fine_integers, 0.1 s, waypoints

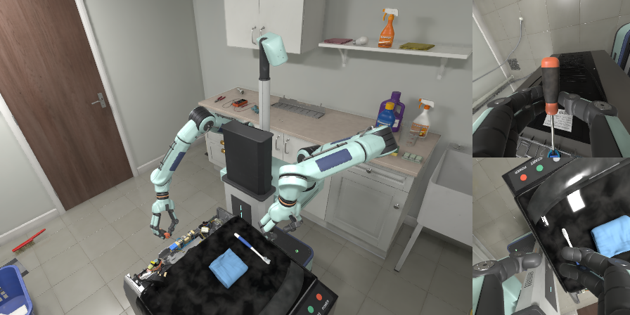R -387 -348 1091, 0 16 -99, -87 49 8, 31, tips 0 -28 159, 15 26 160, -15 25 160. L -586 189 865, -35 -33 -88, 94 -11 -33, 20, tips 0 22 176, 15 -21 178, -15 -20 178. Camera -961 -733 1869, 59 60 -54, 69 -73 -6
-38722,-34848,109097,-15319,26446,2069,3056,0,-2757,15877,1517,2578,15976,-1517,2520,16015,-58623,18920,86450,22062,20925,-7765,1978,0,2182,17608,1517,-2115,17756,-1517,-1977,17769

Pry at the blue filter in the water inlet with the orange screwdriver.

-38748,-34808,109113,-15211,26523,2058,3013,0,-2732,15865,1517,2591,15967,-1517,2432,15926,-58649,18902,86579,22119,21037,-7682,567,0,290,16816,1517,-424,17159,-1517,-667,17327
